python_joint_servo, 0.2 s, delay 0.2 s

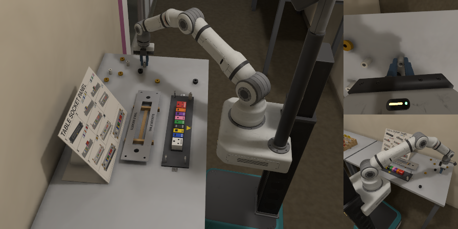R joints 35 61 61 0 58 46, 638 -397 24, 0 0 -100, -99 -16 0, 18. Torso joints 480. Base. Camera 179 1176 1145, 14 -72 -68, -98 -20 1
arm.servo_j([0.602, 1.064, 1.070, 0.001, 1.008, 0.810])
arm.gripper.move(0.018)
torso.move(0.480)
base.move(0.000, 0.000, 0.000)

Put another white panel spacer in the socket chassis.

arm.servo_j([0.601, 1.050, 1.076, 0.001, 1.015, 0.811])
arm.gripper.move(0.000)
